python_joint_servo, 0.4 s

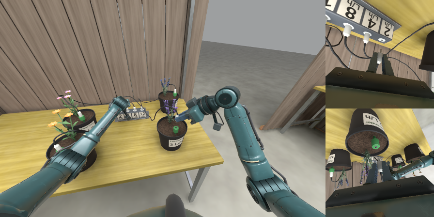R joints 42 13 -22 109 56 -97 -16, 492 -33 237, 30 64 -70, -91 42 0, 14. L joints 47 22 -29 70 -7 -71 54, 697 352 134, 67 46 -58, -57 82 -1, 14. Torso joints 402. Base. Camera 117 8 547, 82 7 -57, 9 -100 0
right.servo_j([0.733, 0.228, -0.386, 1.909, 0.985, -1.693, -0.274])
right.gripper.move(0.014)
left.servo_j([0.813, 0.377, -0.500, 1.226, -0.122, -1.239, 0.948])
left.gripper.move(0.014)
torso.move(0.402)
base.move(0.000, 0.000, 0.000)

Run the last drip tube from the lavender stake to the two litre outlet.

right.servo_j([0.733, 0.226, -0.394, 1.900, 0.979, -1.689, -0.281])
right.gripper.move(0.000)
left.servo_j([0.810, 0.373, -0.503, 1.218, -0.132, -1.237, 0.957])
left.gripper.move(0.000)
